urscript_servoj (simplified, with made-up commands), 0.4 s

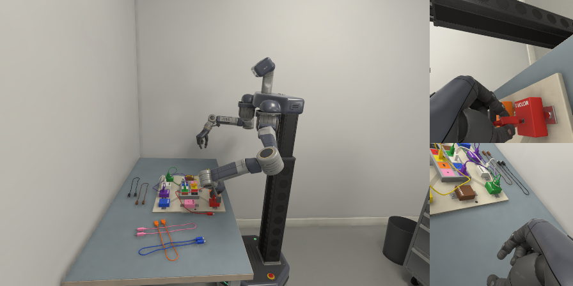R joints 105 65 -92 101 94 -69 -42, 360 -370 964, -8 11 -99, 82 57 0, 13, tips 15 27 124, 15 67 125, 6 44 74, -10 40 66, -21 39 60. L joints 72 68 -116 82 124 -79 -163, 341 219 871, 23 -55 -81, 88 47 -7, 1, tips 19 -36 124, 19 -58 126, 7 -45 62, -10 -43 56, -22 -42 51. Torso joints 652. Base. Camera 499 1340 1485, -13 -95 -27, -99 12 5
right: servoj([1.8371, 1.1266, -1.6100, 1.7668, 1.6486, -1.2007, -0.7251])
right: rq_move(219)
right: set_thumb([0.015, 0.027, 0.124])
right: set_index([0.015, 0.067, 0.125])
right: set_middle([0.006, 0.044, 0.074])
right: set_ring([-0.010, 0.040, 0.066])
right: set_little([-0.021, 0.039, 0.060])
left: servoj([1.2563, 1.1926, -2.0235, 1.4262, 2.1618, -1.3710, -2.8438])
left: rq_move(254)
left: set_thumb([0.019, -0.036, 0.124])
left: set_index([0.019, -0.058, 0.126])
left: set_middle([0.007, -0.045, 0.062])
left: set_ring([-0.010, -0.043, 0.056])
left: set_little([-0.022, -0.042, 0.051])
set_torso([0.652])
set_base([0.000, 0.000, 0.0000])

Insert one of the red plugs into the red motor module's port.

right: servoj([1.8362, 1.1267, -1.6101, 1.7669, 1.6479, -1.2003, -0.7240])
right: rq_move(220)
right: set_thumb([0.015, 0.026, 0.124])
right: set_middle([0.006, 0.043, 0.074])
right: set_little([-0.021, 0.039, 0.059])
left: servoj([1.2471, 1.1730, -2.0283, 1.4098, 2.1492, -1.3628, -2.8507])
left: rq_move(255)
left: set_thumb([0.020, -0.055, 0.117])
left: set_index([0.020, -0.039, 0.118])
left: set_ring([-0.011, -0.043, 0.055])
